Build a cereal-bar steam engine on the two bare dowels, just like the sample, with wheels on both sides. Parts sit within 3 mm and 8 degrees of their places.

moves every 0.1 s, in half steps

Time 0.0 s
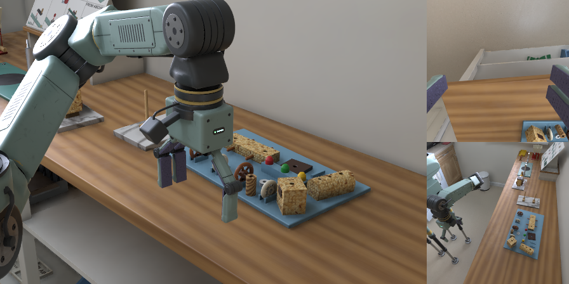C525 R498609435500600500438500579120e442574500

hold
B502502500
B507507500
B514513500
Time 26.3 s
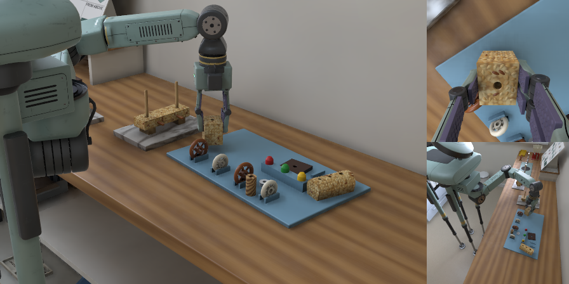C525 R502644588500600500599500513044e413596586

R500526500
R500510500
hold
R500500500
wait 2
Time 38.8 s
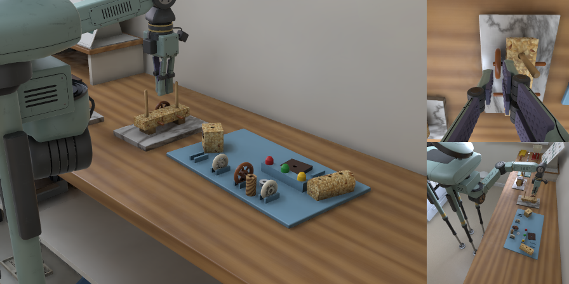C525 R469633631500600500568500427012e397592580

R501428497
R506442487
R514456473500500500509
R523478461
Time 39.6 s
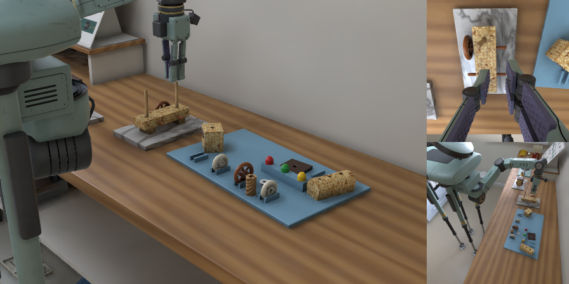C525 R478621614500600501567501426021e399584578

R552520410497502499500
R554520406497504499500
R552520407
R552518407499504498500
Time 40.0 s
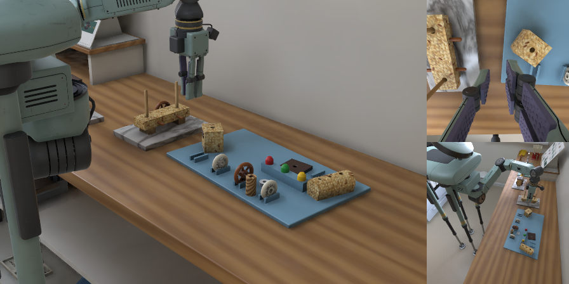C525 R490625594499600500566501425021e403582579

R552518407
R552520407
R552520407498502501500e552498514
R552520410498504501500e562522524
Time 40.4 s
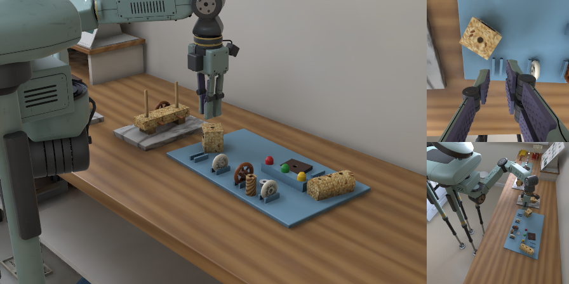C525 R501629573500600501565501424021e412580580

R552520407499504498500e568520521
R552520410e568502509
R547516415499502498500e572508509
R542516425e574524512
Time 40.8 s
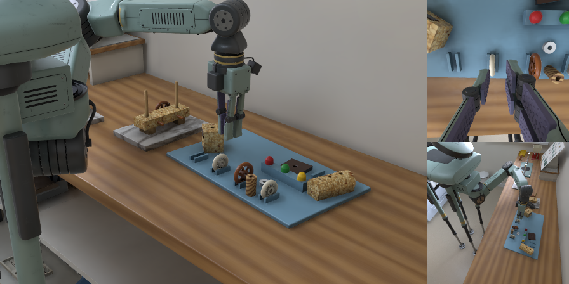C525 R512633553500600501563501422021e428583584

R536516439498502501500e562518508
R527520452498502501500
R521526460499502498500
R513526479
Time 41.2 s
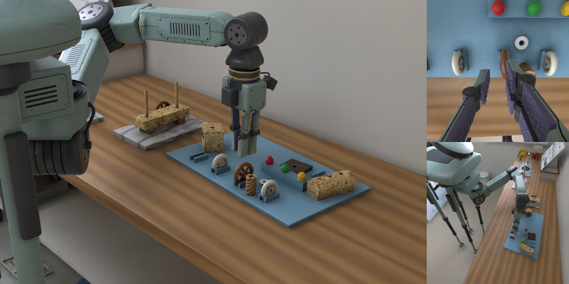C525 R518638542500600500562500421021e439585584

R506526490
R502516496
hold
hold
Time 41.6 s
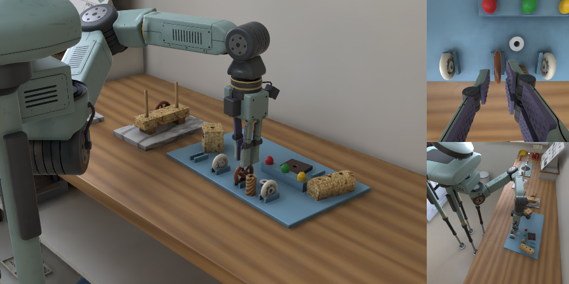C525 R519641541500600500562500421021e440586584

R500508500
R500518500
R500520500500498500500
R500514500
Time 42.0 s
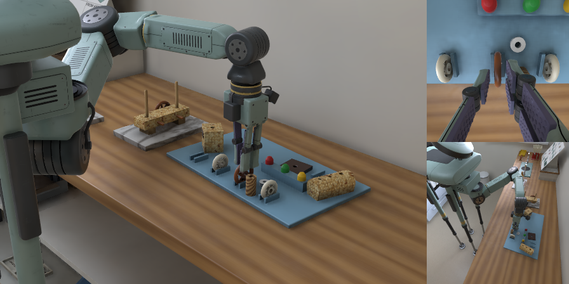C525 R519644541500600500562500422021e440587585

R500506500500500500500
hold
hold
R500500500500500500487
hold
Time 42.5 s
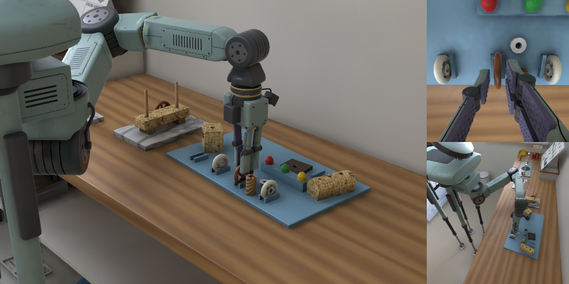C525 R519645541500600500562500422020e440588585

hold
hold
hold
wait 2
R500490500
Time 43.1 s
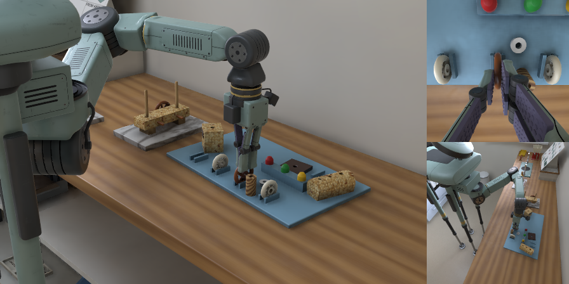C525 R519645541500600500562500422009e440588585

R500478500
R500464500
R501454502
R499446503
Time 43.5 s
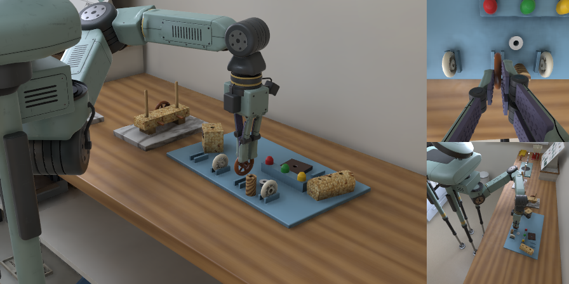C525 R519638541500600500562500422009e440584584

R497442506
R490450519
R483464535500498500500
R476482551
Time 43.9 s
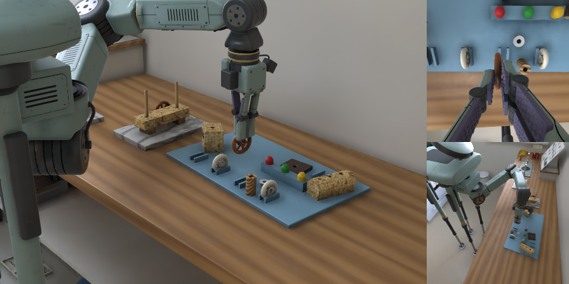C525 R517627545500600500563500422009e436581583

R471494561500498500500
R464500574501498502500e450524510
R460500586501496502500
R458500591500496500500
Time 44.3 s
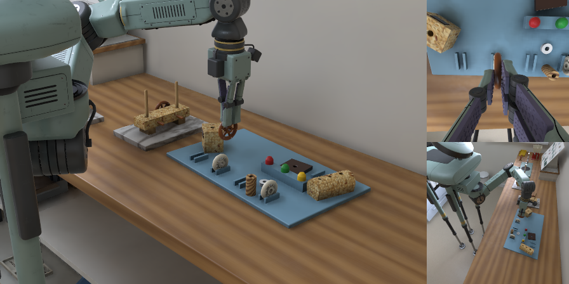C525 R510626561500600500564500423009e425585585

R456500595500496500500
R454500596
R456502595501496502500
R456502591e457498490
